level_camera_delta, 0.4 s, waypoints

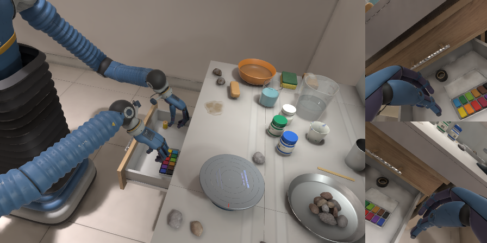R -62 779 657, 1 99 15, 94 4 -32, 29, tips 15 19 145, 23 62 142, 6 63 142, -10 65 137. L 15 841 889, -5 99 -15, -100 -4 6, 27, tips 15 -20 145, 23 -62 142, 6 -63 142, -10 -65 137. Camera 1011, 4 68 73, 100 -6 0

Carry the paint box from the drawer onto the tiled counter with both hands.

R543626533500501499499t500500500i501501500m500501501r500500500 L500629482500500500503t500501500i501499501m500499500r500500500
